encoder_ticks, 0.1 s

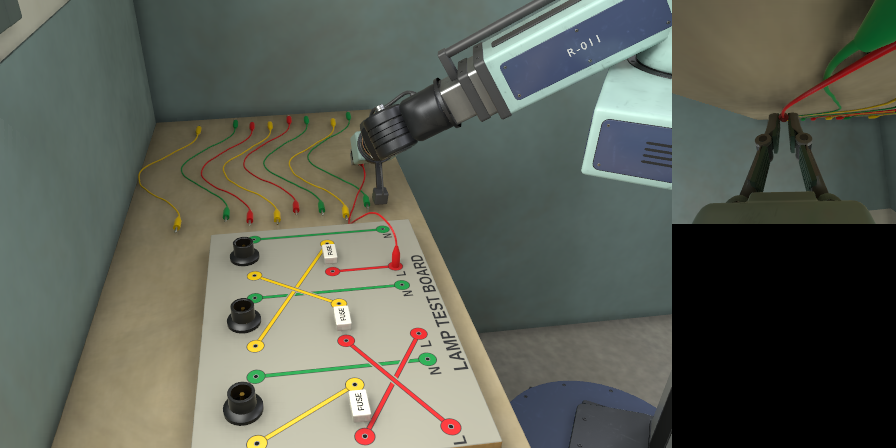R joints -16 58 9 17 -67 -55 -73, 563 -30 -5, 51 -63 -58, 78 63 0, 10. Torso joints 706. Base. Camera 119 967 528, 38 -76 -53, -90 -44 -2
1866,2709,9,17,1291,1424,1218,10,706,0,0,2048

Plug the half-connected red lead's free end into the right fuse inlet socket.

1826,2797,16,24,1443,1261,1197,0,706,0,0,2048
